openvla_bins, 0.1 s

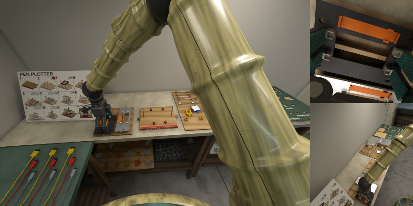R -284 116 682, 0 78 63, -8 -62 78, 102. Base. Head -3 39. Camera 549, 0 -78 -63

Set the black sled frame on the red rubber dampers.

128 126 126 128 128 128 210 128 128 128 128 128
